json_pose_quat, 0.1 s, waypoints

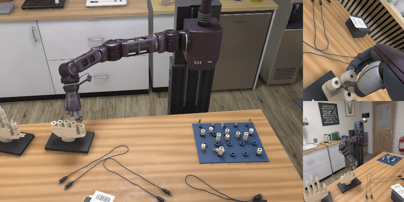R 453 -609 1025, 0 0 -100, 99 11 0, 16, tips 13 25 104, 20 53 105, 5 53 105, -9 36 47, -18 35 42. Base. Camera 1410 -391 1877, -77 7 -63, 9 100 0
{"arm": {"position": [0.453, -0.609, 1.025], "rotation": [0.001, -0.666, -0.746, 0.000], "gripper": 0.016, "thumb": [0.013, 0.025, 0.104], "index": [0.020, 0.053, 0.105], "middle": [0.005, 0.053, 0.105], "ring": [-0.009, 0.036, 0.047], "little": [-0.018, 0.035, 0.042]}, "base": [0.000, 0.000, 0.000]}

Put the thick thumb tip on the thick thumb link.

{"arm": {"position": [0.453, -0.607, 1.011], "rotation": [0.000, -0.663, -0.748, 0.003], "gripper": 0.001, "thumb": [0.014, 0.038, 0.100], "index": [0.019, 0.045, 0.103], "middle": [0.005, 0.046, 0.102], "little": [-0.018, 0.035, 0.043]}, "base": [0.001, 0.001, 0.000]}
